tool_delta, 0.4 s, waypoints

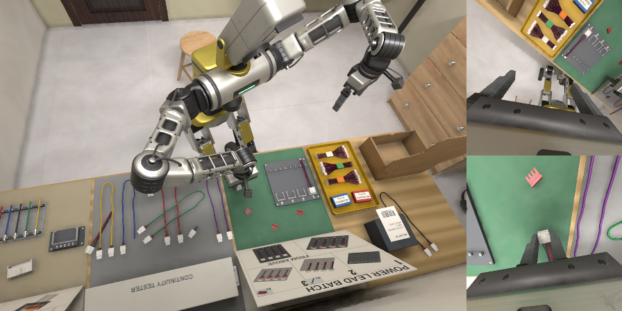R 91 886 342, 1 100 -3, -91 0 -42, 23. L 434 609 554, 0 100 0, -79 0 -61, 110. Base. Camera 914, 7 88 47, 100 -8 0

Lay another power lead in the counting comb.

R527453452500499506477 L500500500 B500500500
